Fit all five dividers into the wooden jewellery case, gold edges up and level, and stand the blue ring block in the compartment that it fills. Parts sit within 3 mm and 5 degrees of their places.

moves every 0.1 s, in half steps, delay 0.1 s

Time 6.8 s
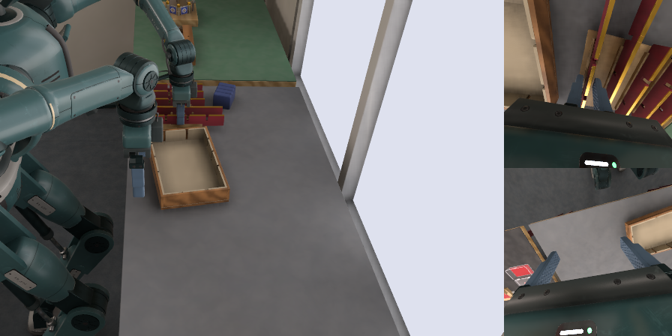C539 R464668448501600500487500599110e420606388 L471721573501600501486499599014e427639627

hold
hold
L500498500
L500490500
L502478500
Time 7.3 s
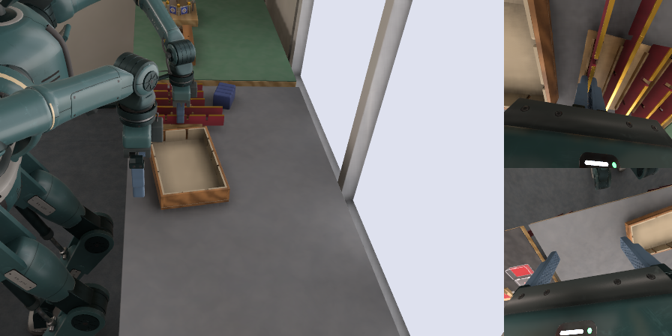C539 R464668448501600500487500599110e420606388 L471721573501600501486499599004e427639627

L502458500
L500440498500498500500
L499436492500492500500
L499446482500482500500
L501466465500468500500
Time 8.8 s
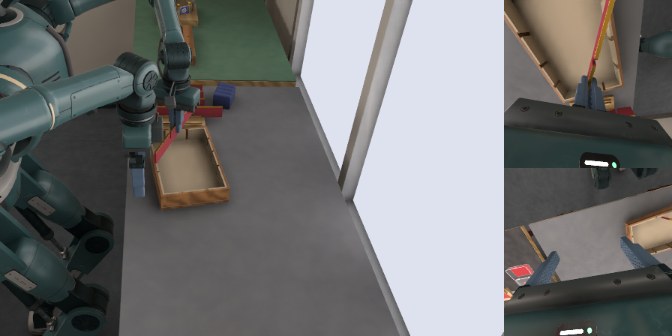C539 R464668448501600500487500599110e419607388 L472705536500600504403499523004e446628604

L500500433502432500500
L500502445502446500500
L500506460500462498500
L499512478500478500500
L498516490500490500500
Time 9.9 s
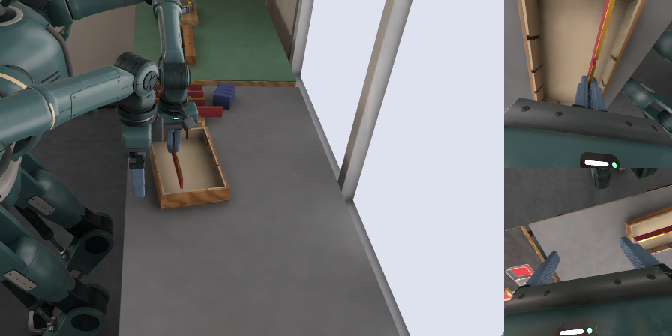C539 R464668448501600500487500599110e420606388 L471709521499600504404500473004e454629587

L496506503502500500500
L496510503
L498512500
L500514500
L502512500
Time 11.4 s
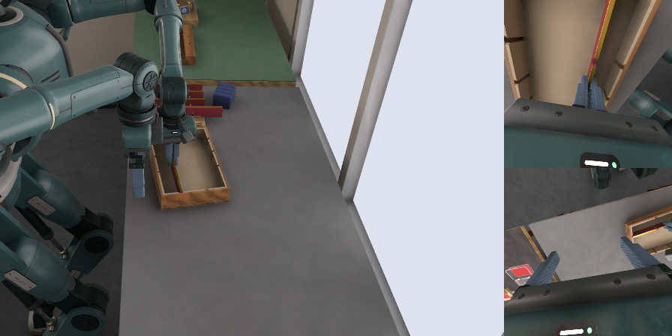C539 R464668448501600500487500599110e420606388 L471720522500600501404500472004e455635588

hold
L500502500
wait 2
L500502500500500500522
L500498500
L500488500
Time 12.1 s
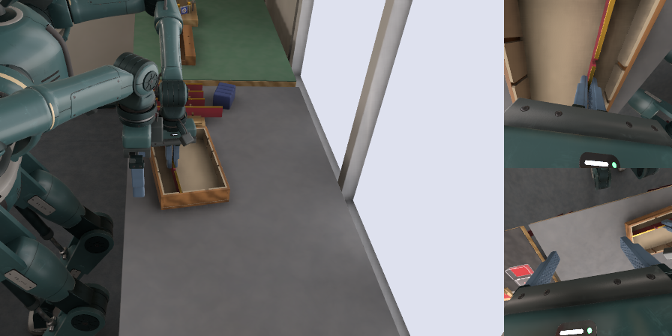C539 R464668448501600500487500599110e420606388 L471722522500600501404500472008e455636588

L500474500
L500454502500502500500
L500438510500504500500
L499440531500516500500
L496456555500528500500e470470555
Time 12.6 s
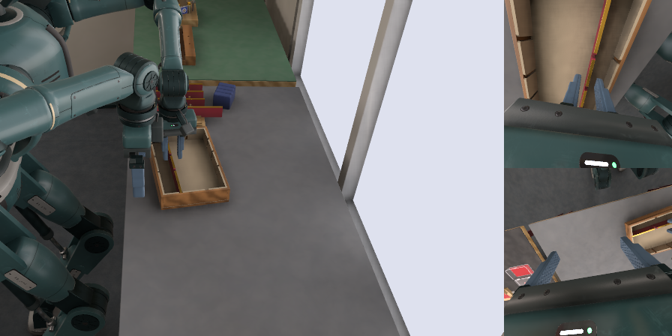C539 R464668448501600500487500599110e420606388 L471713522500600501404500474026e453632590

L493476588500546500500e457482577
L491492615500558500500e442496598
L492500629500566500500
L490500635500570500500
L490500635500570500500
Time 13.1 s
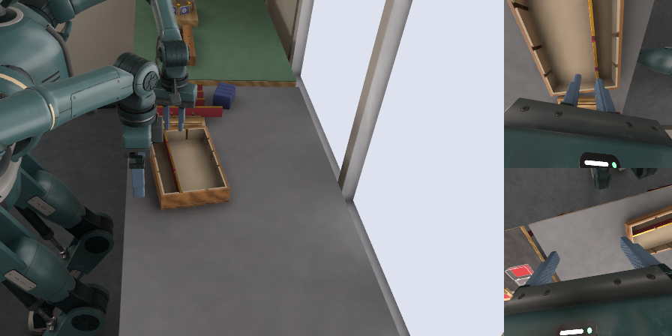C539 R464668448501600500487500599110e420607388 L470707546501600500401501515026e441628612

L490502635500570500500
L490502635500572500500e402518572
L490500635500572500500e400516560
L490500635500570500500e402518549
L489502635500570500500e411526538
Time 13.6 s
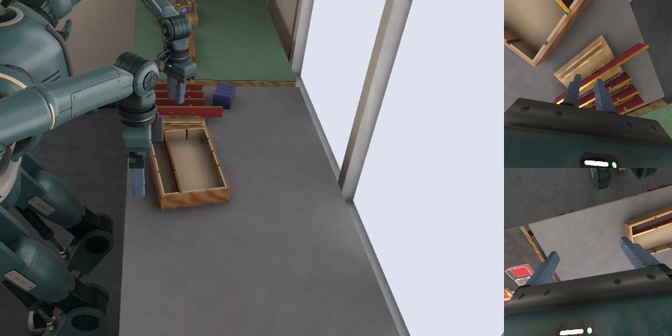C539 R464668448501600500487500599110e420607388 L468707581501600498429502571026e415633633

L492506629500568500500e423524528
L492510617502562500500e436522520
L494516592502550500500e459514510
L496520563502534500500
L499518535500518500500
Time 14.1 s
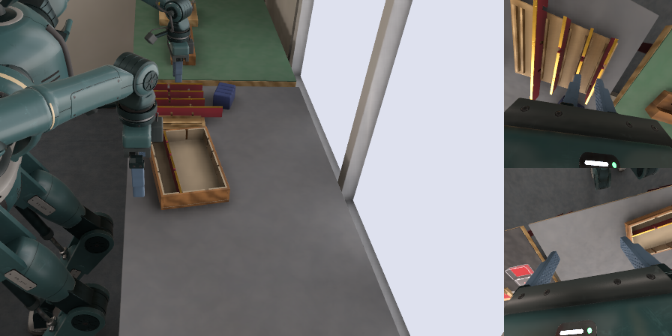C539 R464669448501600500487500599110e420607388 L465709612500600498477502597026e396639641

L500512512500508500500
L500506502
hold
hold
L501510496504500499500
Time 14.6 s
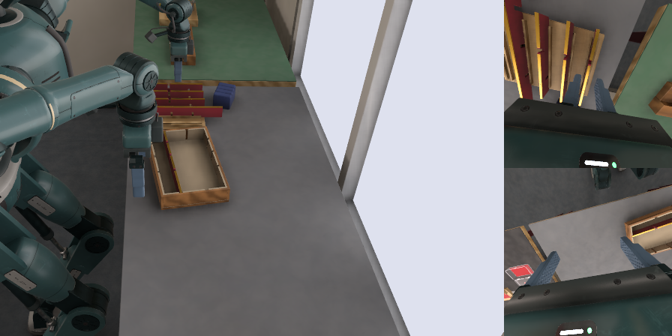C539 R464668448501600500487500599110e419607388 L465712617500600498486502599026e395640641

L501522494
L501536494504500499500
L500542498
L500536500
L500524500
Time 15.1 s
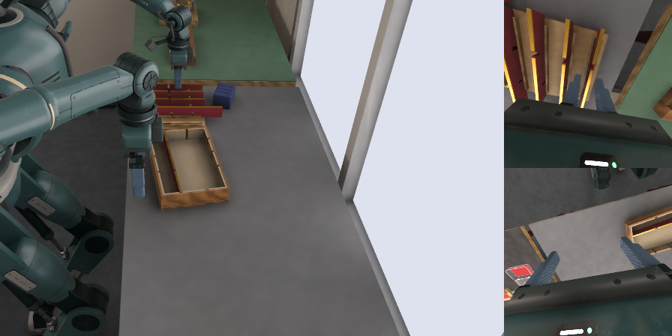C539 R464668448501600500487500599110e419607388 L465718616500600500486500599026e397641640

hold
L500504500
hold
hold
L500500500500500500474
hold
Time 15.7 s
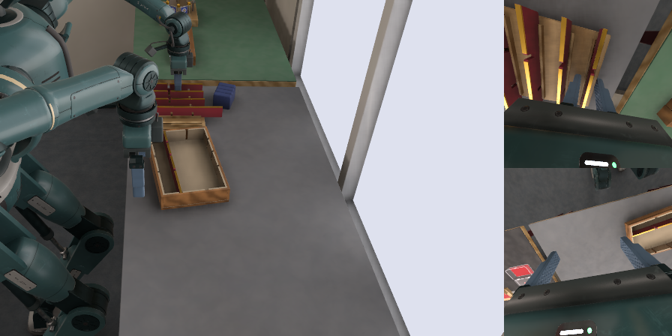C539 R464668448501600500487500599110e419607388 L465722616501600500486500599026e398642640

hold
hold
hold
hold
L500498500
L500488500
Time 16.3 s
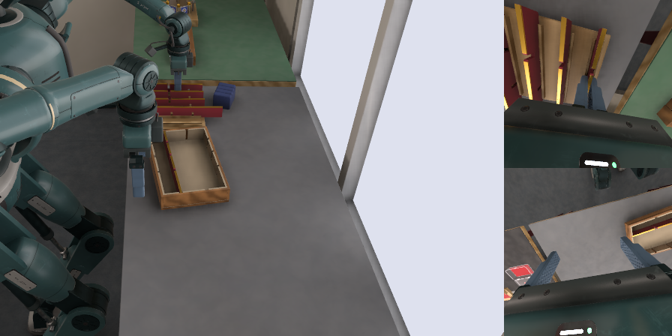C539 R464668448501600500487500599110e419607388 L465722616501600500486500599004e398642640

L500474500
L500452500
L500436500500498500500
L501438492500490500500
L503450483500478500500
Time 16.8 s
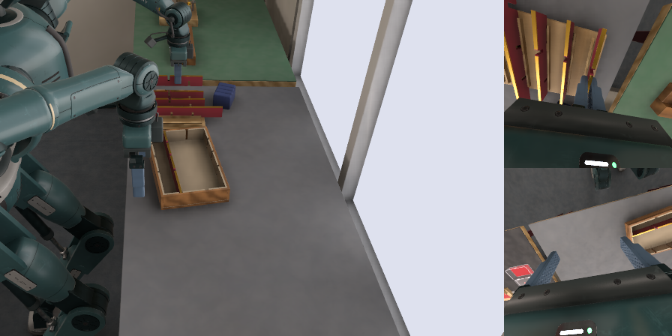C539 R464668448501600500487500599110e419607388 L465713616501600500485500599004e396641641

L505470469500460500500e514482496
L505486457500444500500
L508496446500432500500
L509500442500426500500
L509500440500424498500
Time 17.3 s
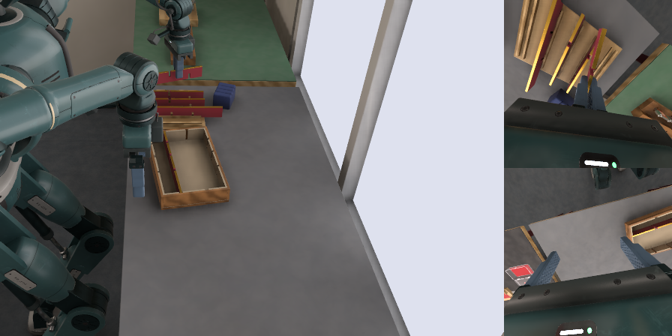C539 R464668448501600500487500599110e420607388 L466705607501600501449500586004e399637640

L509500440502422498500
L509500440502422498500e546480481
L509500440502422500500
L509498442502422500500
L507500442500420500500
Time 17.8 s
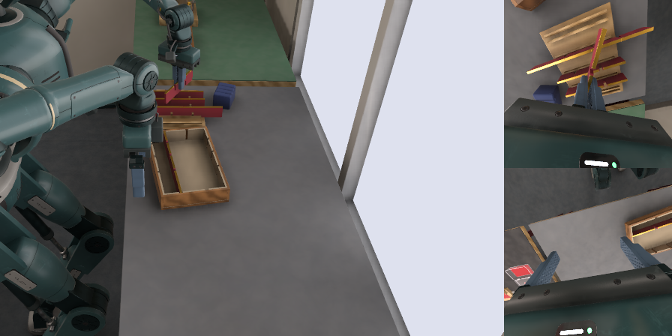C539 R464669448501600500487500599110e420607388 L469705591501600503406500533004e411633635

L507500440500420500500
L507500440502422500500
L509500440502422500500e549482466
L509500440500422500500
L509498440500420502500
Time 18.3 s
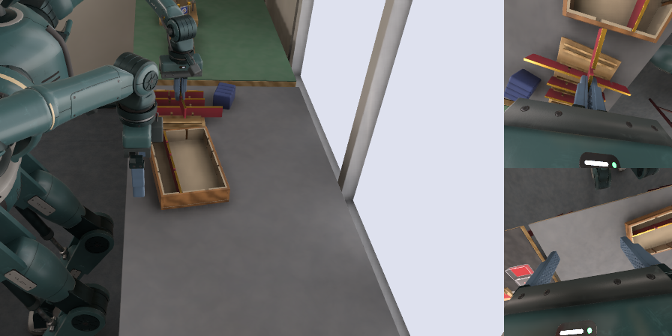C539 R464668448501600500487500599110e420607388 L470705576498600504407500465004e423630628

L507500440502420502500
L507498440502422502500
L507500438500422502500e540490459
L509500438500422502500e538488458
L509500440500422500500e534488458
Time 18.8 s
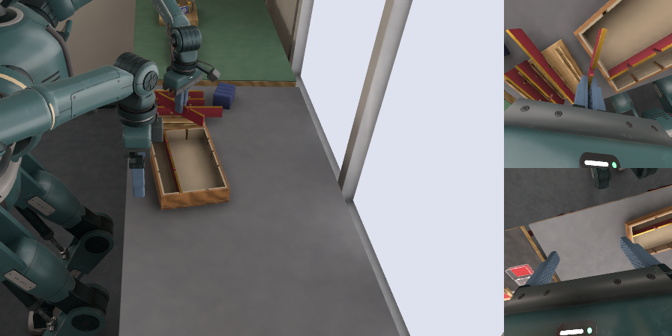C539 R464668448501600500487500599110e420607388 L472705560494600503452499412004e435628618

L507500440500424500500
L508500444500426502500
L507502452500438502500
L505504465498454500500
L503512479498474500500
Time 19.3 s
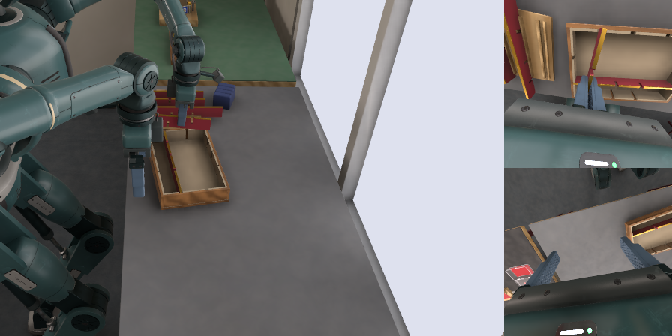C539 R464668448501600500487500599110e420606388 L474705545492600499515500401004e443626608

L500518490500488500500
L501518496
L500512500500498500500
L500506502
hold
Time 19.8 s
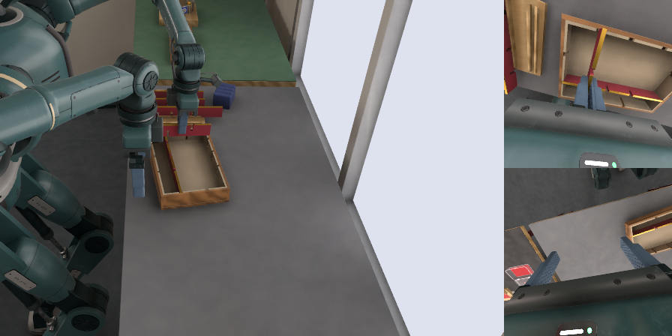C539 R464668448501600500487500599110e420607388 L475709542493600497528499404004e445627606

hold
hold
L498508500
L496516499502500500500
L496518499
L500514500
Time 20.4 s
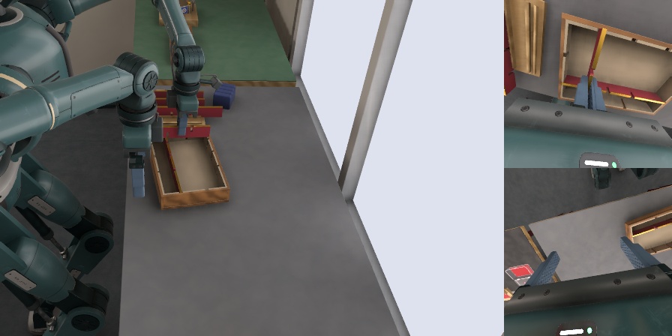C539 R464668448501600500487500599110e420607388 L474711542492600498528500404004e445628605

L504512501
L506510501
L502512500503500493500
L502516500504500489500
L500522500502502490500
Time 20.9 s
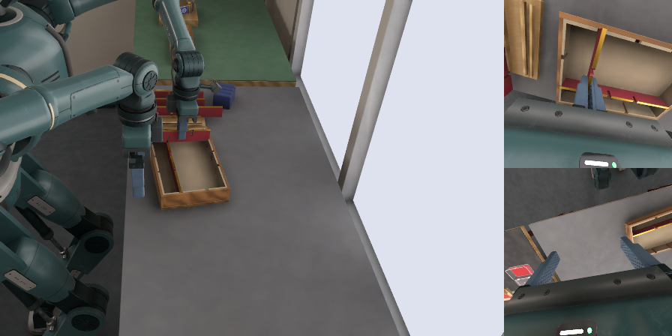C539 R464668448501600500487500599110e420607388 L475714542494600499528500404004e446630605

L498526500501500494500
L498528500
L498526498500500498500e505506493
L498520500
L500514500
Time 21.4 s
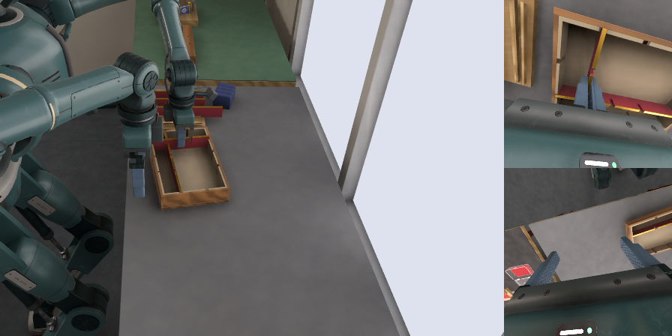C539 R464669448501600500487500599110e420607388 L474721542499600500528500404004e447631603

L500508500
hold
hold
L500500500500500500522
L500498500
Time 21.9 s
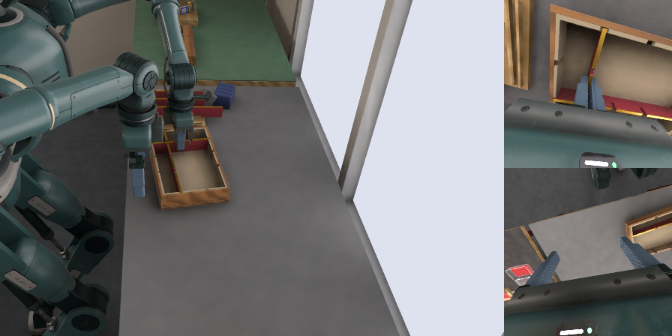C539 R464668448501600500487500599110e419607388 L474722542500600500527500404004e447632603

L500488500
L500476500
L500456502
L499440506
L496440527500502502500
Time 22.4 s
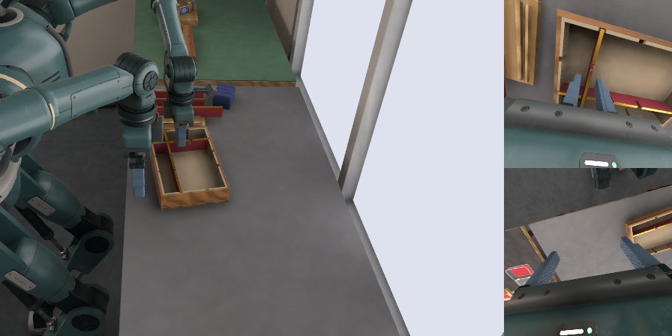C539 R464668448501600500487500599110e419607388 L474716543500600500527500404026e446629604

L493452550500504502500
L490474580500504500500
L486490605500506500500e433498575
L483500624500508500500e419504579
L484500630500508500500
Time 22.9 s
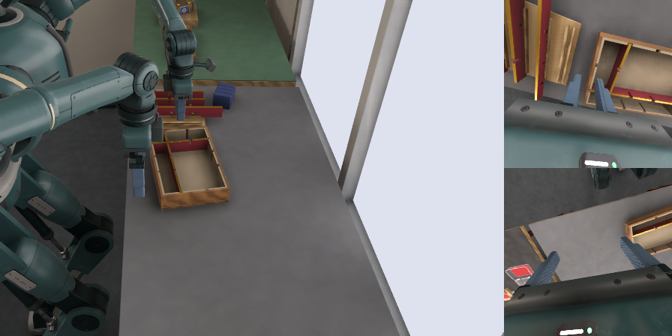C539 R464668448501600500487500599110e420607388 L472707561500600500523500403026e435625617

L482502630500508500500
L483502628502508500500e405542565
L482506622502508500500
L485510614502506502500
L489516587502506502500
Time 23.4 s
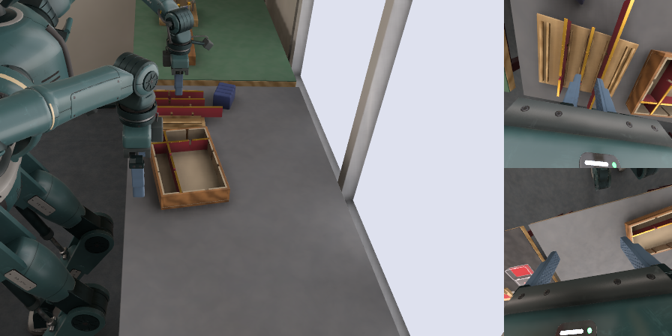C539 R464668449501600500487500599110e420607388 L467708594500600500516500401026e410633636

L493520558e464526516
L496518529
L498512512
hold
L500502500
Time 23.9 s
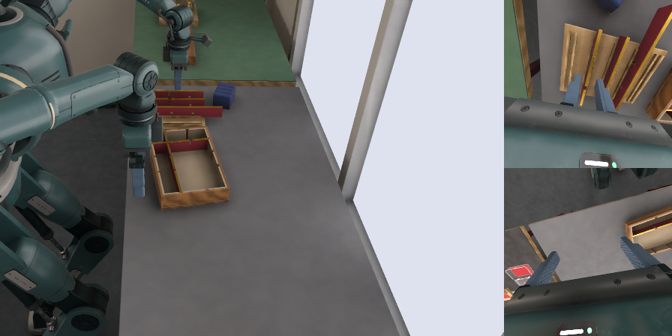C539 R464668448501600500487500599110e420606388 L466712605499600500514500401026e402638639

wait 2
L502510498498500498500
L502520498
L500534498
L500540498500500498500
L500536498
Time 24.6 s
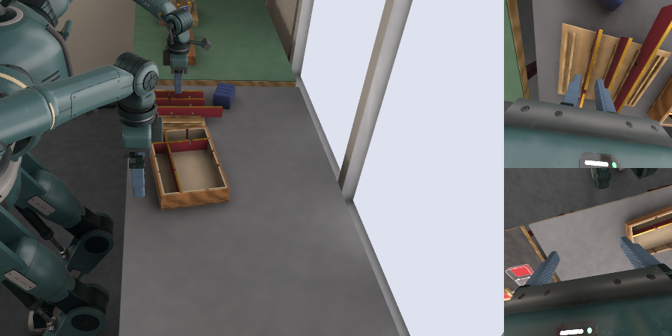C539 R464668448501600500487500599110e420606388 L466716605500600500514500401026e403639639

L500524500
hold
L500504500
hold
hold
L500500500500500500474
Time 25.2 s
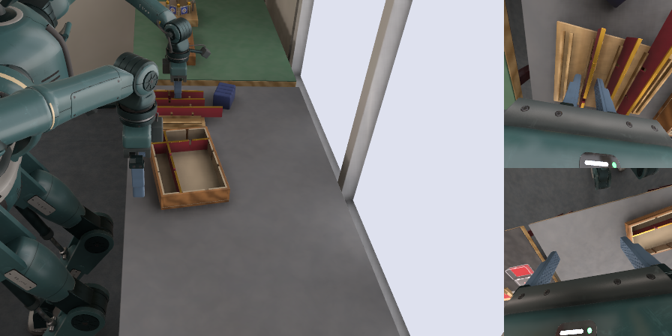C539 R464668448501600500487500599110e420606388 L466721605501600499514499401026e404641639

hold
hold
hold
hold
hold
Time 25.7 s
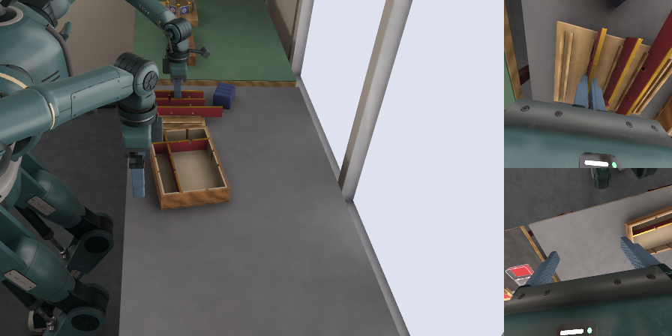C539 R464668448501600500487500599110e420606388 L466721605501600499514499401004e404641639

L500498500
L500488500
L500474500
L500452500
L500436498500502500500
L503438491500510502500
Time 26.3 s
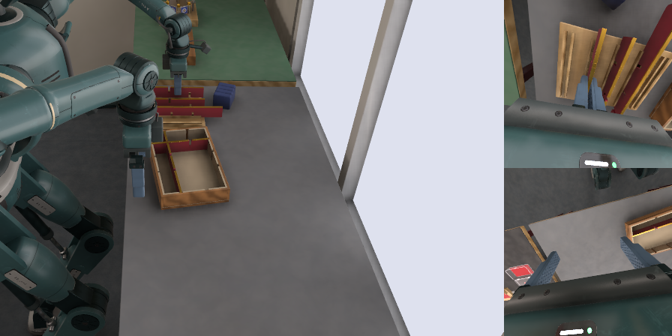C539 R464668448501600500487500599110e420606388 L466716605501600499515499401004e402640639

L503450481500522502500
L507470465500540502500e519482493
L508486450500558502500e536482486
L511498440500570502500e546484483
L510500434500574502500e550486480
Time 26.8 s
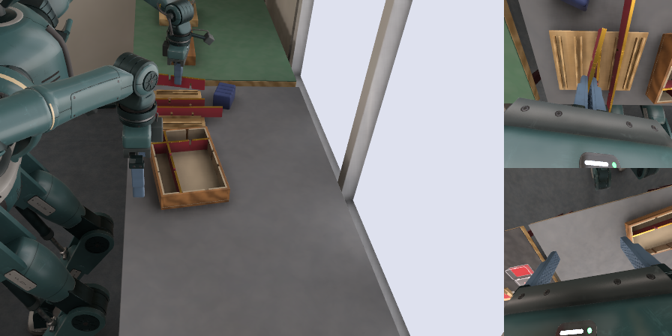C539 R464669448501600500487500599110e420607388 L467705598500600500487500401004e405636638

L510500432500576502500e551488478
L510500432500578502500e551490476
L512500431500578500500e554490469
L512500431500578500500
L512500433500578502500
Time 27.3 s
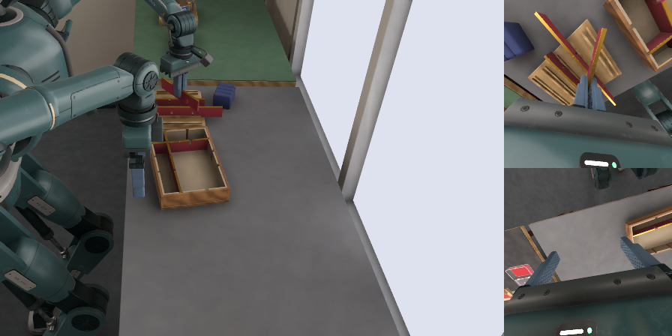C539 R464669448501600500487500599110e420607388 L470705581498600501427500432004e419632631

L512500433500578502500
L512500433500576500500
L512500431502578500500e548494460
L512500431502578500500e549488452
L512498431502578500500
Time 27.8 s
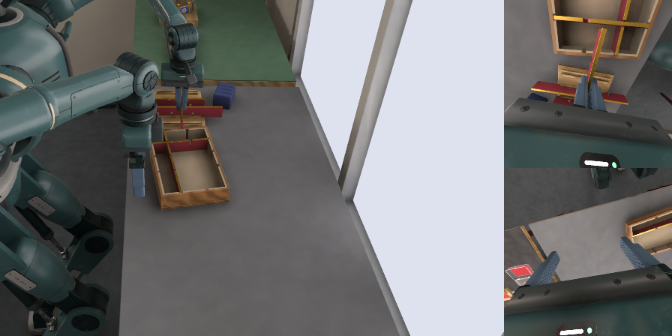C539 R464668448501600500487500599110e420607388 L473705563499600504400499496004e433631621

L512498433500578498500
L512500433500578498500
L512500431502578498500
L514500431502576498500
L514500433502576498500
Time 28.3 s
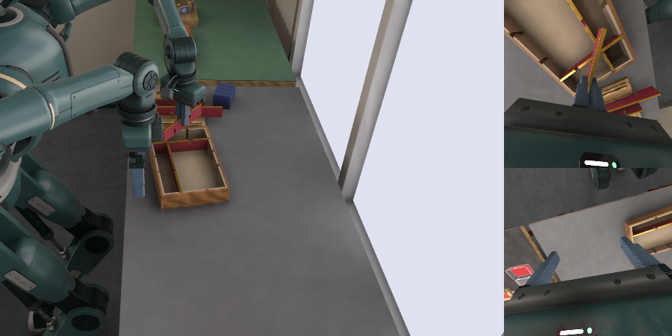C539 R464668449501600500487500599110e419607388 L476705545503600504421500561004e444631609

L513500437500572498500
L508502448500560498500e522500460
L506504461500546498500
L504510475500528500500
L502518488500512500500
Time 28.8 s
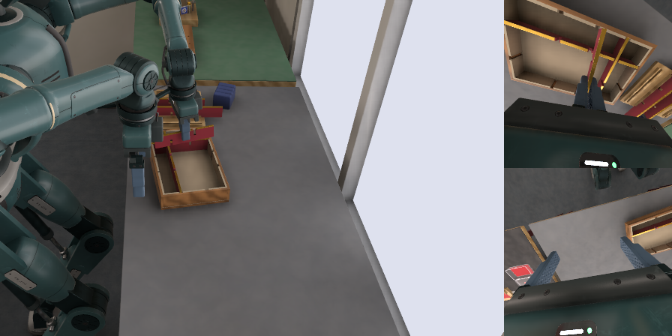C539 R464668448501600500487500599110e420606388 L478706531507600502468500595004e450632598

L502516498
L498512500
L498506500500500500500
hold
hold
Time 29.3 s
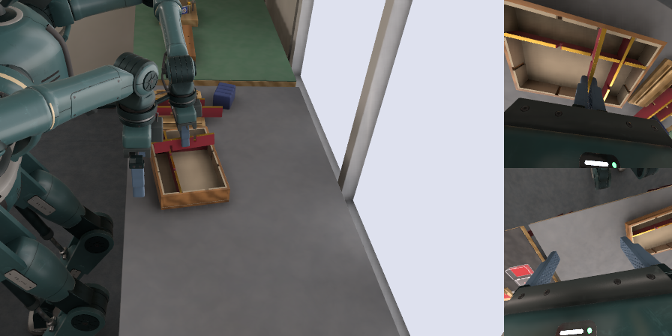C539 R464668448501600500487500599110e420606388 L479709529507600502473500596004e451634596

hold
L500508502
L500516502
L500518502
L500514500
L498510498
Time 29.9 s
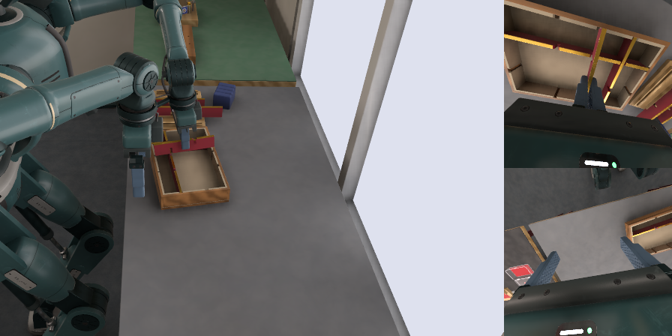C539 R464668448501600500487500599110e420606388 L479711529507600502473500596004e452635596

L495510497498500502500
L496512499497500507500
L498516500498500510500
L500524500498500510500
L500528500
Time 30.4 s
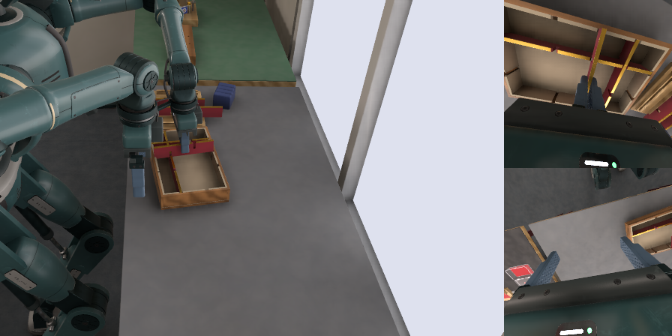C539 R464668448501600500487500599110e420606388 L478715529503600501473500596004e452637596

L500528500499500504500
L500524502
L500520502
L502514500
L502508500
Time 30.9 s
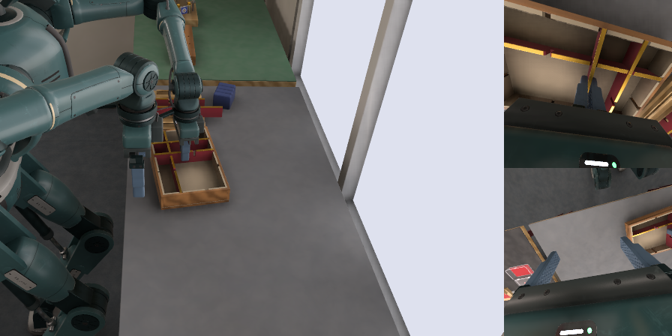C539 R464668448501600500487500599110e420606388 L478721529499600500473500596004e453642596

L500504500
hold
hold
L500500500500500500522
L500496500
L500488500
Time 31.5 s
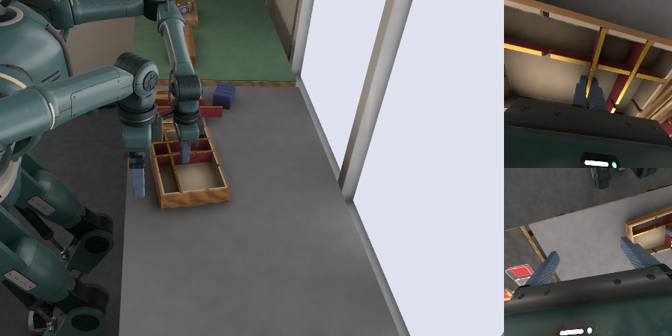C539 R464669448501600500487500599110e420606388 L479722529500600500473500596012e453642595

L500474500
L501454504
L500440510
L496442529500502500500
L490456554500504500500
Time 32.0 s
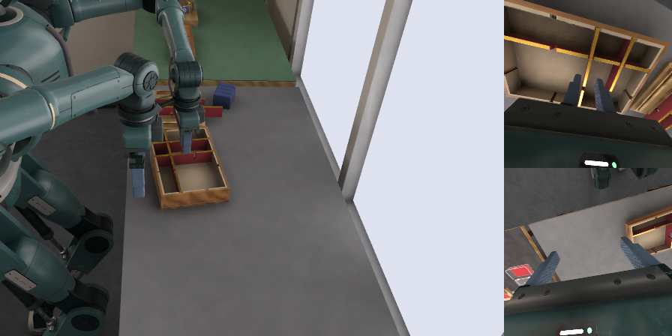C539 R464668448501600500487500599110e420606388 L478712530500600500473500596026e451638597

L485474585500506500500e454478570
L481490610500506500500
L479500627500508500500
L478502633500508500500
L478500633500508500500
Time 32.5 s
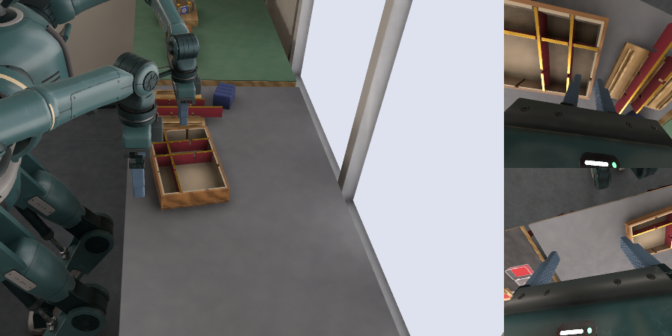C539 R464668448501600500487500599110e419607388 L474707557500600499479501598026e438634617

L476500631500506502500e402506574
L477504627500506502500e406506559
L480508616502506500500
L485516589502506500500
L489520562
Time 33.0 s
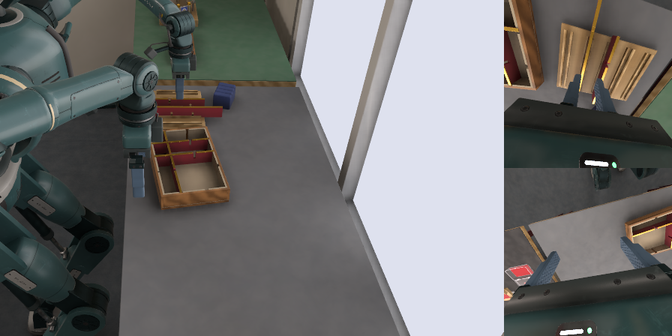C539 R464669448501600500487500599110e419607388 L469708589500600499484501599026e413637635

L495518531500502500500
L498512512
L500506502
hold
hold
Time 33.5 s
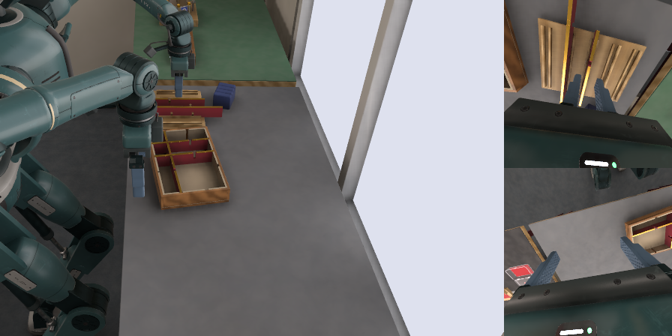C539 R464668448501600500487500599110e419607388 L468712595500600499486501599026e407640638

hold
L502510498502500500500
L503522495504500501500
L503536495
L502542498
L500536500
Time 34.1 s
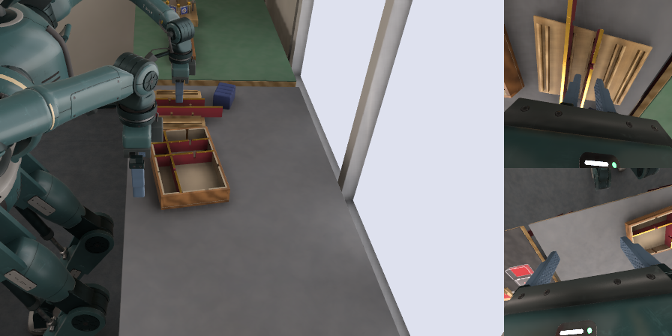C539 R464669448501600500487500599110e419607388 L468717594500600501486499599026e410640637

L498524500
L500512500
hold
hold
hold
L500500500500500500474
